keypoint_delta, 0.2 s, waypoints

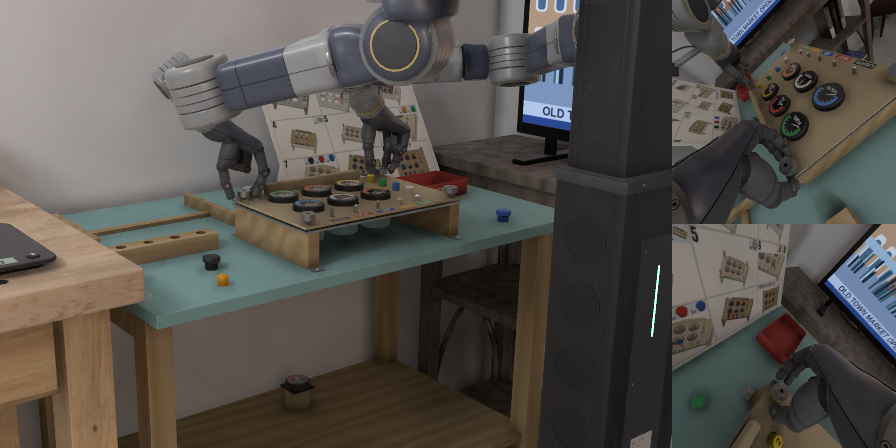R 93 409 1844, 0 100 0, 66 0 75, 32, tips 15 23 124, 24 70 125, 7 70 126, -10 41 59, -22 41 54. L -165 411 1652, -1 100 -1, -86 -1 -51, 31, tips 16 -24 124, 23 -69 125, 6 -70 125, -10 -40 61, -22 -40 54. Base. Camera 500, 0 27 96, 100 -1 0

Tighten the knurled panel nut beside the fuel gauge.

R501499500518501484482501514t500500500i499500500m500500500r500499503l500500502 L500499500515500480490499520t500501500i500500500m500500500r500500501l501500504 B500500500
